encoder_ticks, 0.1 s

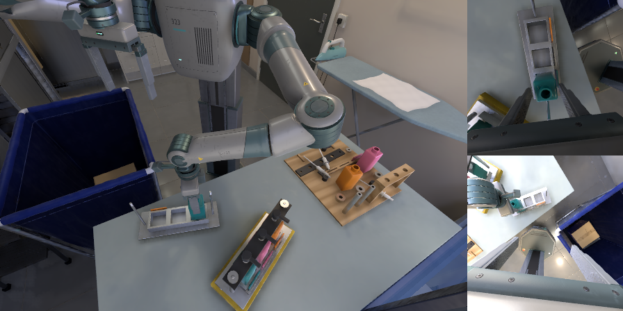R joints 106 25 -79 121 -68 98 -81, 439 -56 471, 0 0 -100, 0 -100 0, 128. L joints 82 34 -105 109 76 -74 16, 540 146 130, 0 1 -100, -88 -47 0, 66. Torso joints 860. Base. Camera 865 381 789, -64 -20 -74, -30 95 1
3259,2329,1153,3420,1276,3158,1125,128,2977,2433,851,3289,2915,1205,2230,66,860,0,0,2048

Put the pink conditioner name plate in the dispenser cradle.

3260,2328,1154,3419,1278,3159,1125,128,3042,2470,870,3342,2977,1169,2229,66,859,0,0,2048
